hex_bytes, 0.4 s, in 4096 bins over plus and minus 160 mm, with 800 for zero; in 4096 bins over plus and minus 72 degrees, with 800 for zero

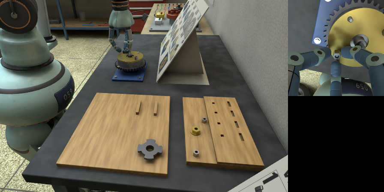R -90 298 779, -1 100 0, -33 -1 -95, 19, tips 0 -17 146, 15 9 147, -15 8 147. Base. Camera 1246, -2 57 82, 100 3 0

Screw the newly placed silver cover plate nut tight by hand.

80580681F8017FE307DE8800800800800800800800800800800800800
